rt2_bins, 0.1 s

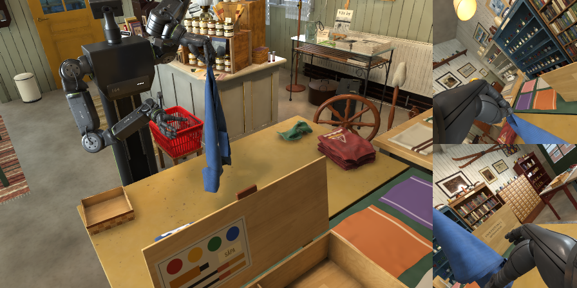R 498 66 314, 77 63 -13, 64 -77 0, 81, tips 12 -10 103, 18 88 105, 3 89 105, -11 90 102, -23 85 87. L 641 139 572, 27 28 -92, -66 -65 -39, 0, tips 10 -40 103, 18 -38 104, 3 -43 106, -11 -38 102, -23 -40 92. Base. Camera 1544 -347 888, -75 41 -52, 51 85 -8

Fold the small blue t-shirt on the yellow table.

0 132 133 128 128 127 125 1 128 128 128 128 128 128 128 128 128 128 128 128 128 128 128 128 128 128 128 128 128 255 128 128 128 128 128 128 128 128 128 128 128 128 128 128 128 128 128 128
